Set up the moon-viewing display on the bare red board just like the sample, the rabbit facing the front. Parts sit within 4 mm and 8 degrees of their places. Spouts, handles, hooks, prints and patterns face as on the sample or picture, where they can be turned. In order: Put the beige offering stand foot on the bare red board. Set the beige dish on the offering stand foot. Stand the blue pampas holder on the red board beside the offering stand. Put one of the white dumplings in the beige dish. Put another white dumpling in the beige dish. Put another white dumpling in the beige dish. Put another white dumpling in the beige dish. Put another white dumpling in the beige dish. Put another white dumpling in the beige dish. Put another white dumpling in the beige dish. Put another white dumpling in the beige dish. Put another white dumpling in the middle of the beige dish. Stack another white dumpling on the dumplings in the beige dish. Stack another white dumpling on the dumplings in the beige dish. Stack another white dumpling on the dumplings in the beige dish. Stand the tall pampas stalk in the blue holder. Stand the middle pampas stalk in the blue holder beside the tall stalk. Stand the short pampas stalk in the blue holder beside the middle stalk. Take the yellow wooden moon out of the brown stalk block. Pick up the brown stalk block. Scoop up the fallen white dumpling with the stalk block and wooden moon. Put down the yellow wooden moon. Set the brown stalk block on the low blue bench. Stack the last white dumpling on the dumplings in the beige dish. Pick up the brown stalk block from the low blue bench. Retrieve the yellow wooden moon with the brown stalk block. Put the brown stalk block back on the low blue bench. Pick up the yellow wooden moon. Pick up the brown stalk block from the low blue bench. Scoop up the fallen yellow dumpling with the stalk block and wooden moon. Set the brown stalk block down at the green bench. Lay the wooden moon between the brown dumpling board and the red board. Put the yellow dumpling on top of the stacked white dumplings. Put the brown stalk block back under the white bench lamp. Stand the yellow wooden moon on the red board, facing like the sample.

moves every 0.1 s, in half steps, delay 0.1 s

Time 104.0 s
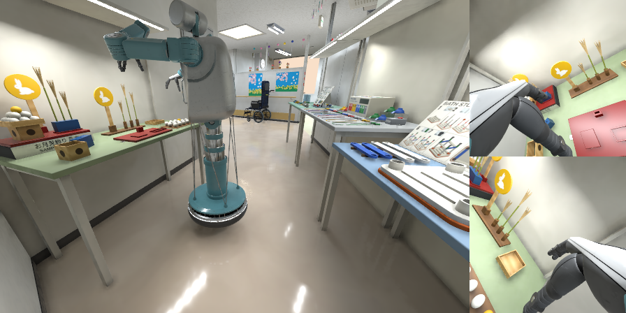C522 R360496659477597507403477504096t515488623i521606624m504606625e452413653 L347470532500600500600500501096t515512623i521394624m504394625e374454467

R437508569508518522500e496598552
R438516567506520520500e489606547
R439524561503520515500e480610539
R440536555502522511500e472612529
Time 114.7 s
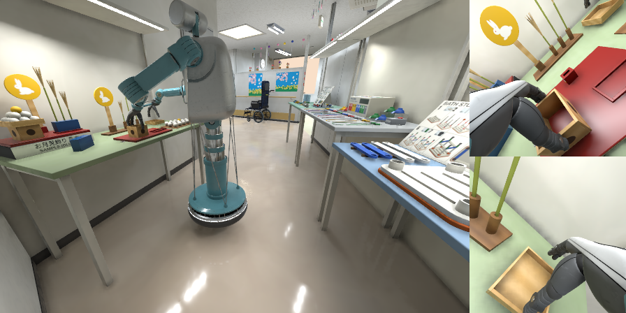C522 R310555649500600499406500534096t515488623i521606624m504606625e405496642 L340556523500600500594500466080t516500625i521405626m504405626e391500447

Rt500497499i500504498m500501499
Rt499490495i500512494m500508496
Rt499483490i500518489m500515491
Rt502481487i500520486m500516489
Rt502485488i500516487m500515488
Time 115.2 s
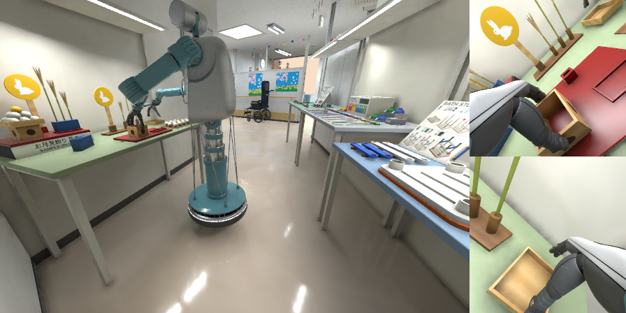C522 R310555649500600499406500534096t514475616i521617619m504617619e405496642 L340556524500600500594500466080t516500625i521405626m504405626e391500447

Rt500492492i500509490m500511491
Rt500496496
Rt497499499
R500502500t500502501i500497502m500497502
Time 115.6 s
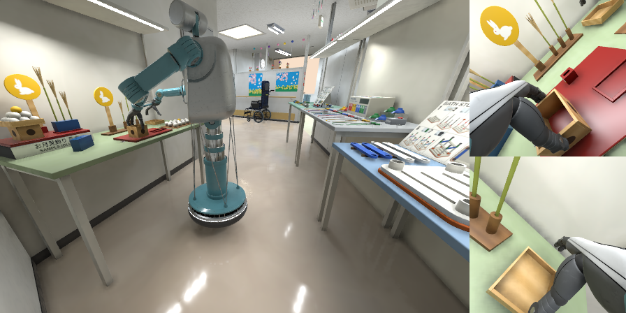C522 R310555649500600499406500534096t516464607i521630607m504630609e405496642 L340556524500600500594500466080t516500625i521405626m504405626e391500447

R500510500t500505505i500495505m500495505
R500520498t501504504i500495504m500495504
R500526498t500503504i500497503
R500528500t500502501i500497502m500498501
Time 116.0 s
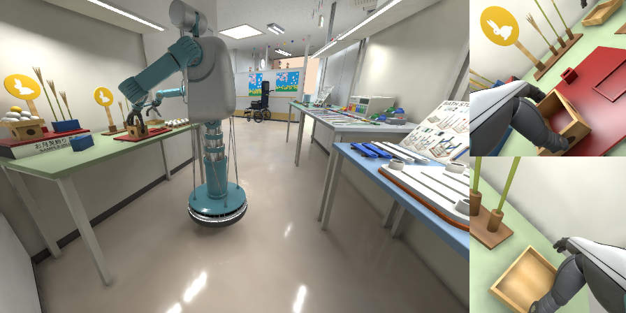C522 R310558649500600499406500534096t515468611i521625611m504625613e405497641 L340556524500600500594500466080t516500625i521405626m504405626e391500447

R500534500t500499500i500499501
R500542500t500501500i500498501
R500540500t500500499i500501500 Lt499482501i500512501
R500532500t500501500
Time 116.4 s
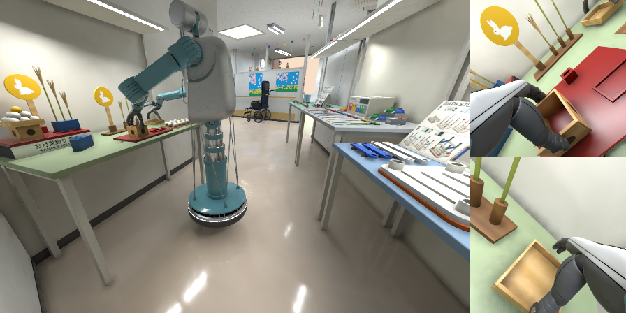C522 R311565649500600499406500534096t515469612i521623613m504624613e404499638 L340556524500600500594500466080t516500625i521405626m504405626e391500447

R500516500i500501499
R500506500
hold
hold
Rt500500501i500498502m500498502 Lt499485501i500510501m500505500
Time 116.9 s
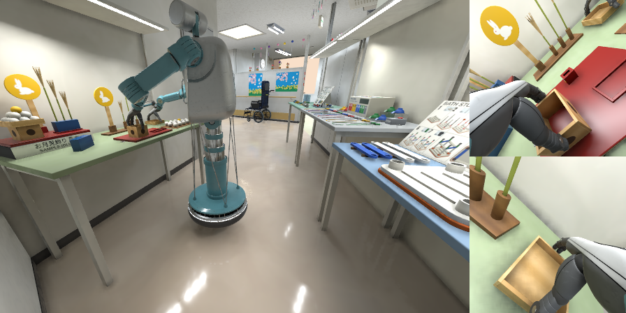C522 R311569649500600499406500534096t515470612i521624612m504624613e403500636 L340556524500600500594500466080t515500625i521406626m504405626e391500447

Rt500506504i500492506m500493506 Lt500494501i500504501m500502500
Rt500511507i500488509m500488509 Lt500501500i500499500m500499500
Rt500510506i500487508m500488508 Lt500501500i500499500
Rt500505504i500490506m500491505 Lt500501500i500498500m500498500
Rt500501500i500496501m500501498 Lt500502500i500498500m500497500
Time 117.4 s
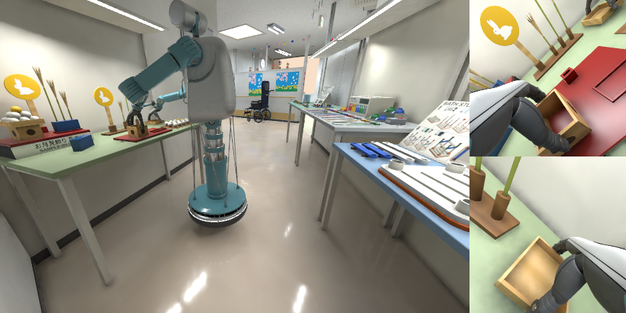C522 R310568649500600499406500534096t515476617i521616619m504614622e403500636 L340556523500600500594500466083t516502625i521404626m504404626e391500448

Rt500501499 Lt500505500i500499501m500495500
Lt500506500i500495500m500494500
Rt500509503i500492504m500494503 Li500495499
Rt500509504i500491504
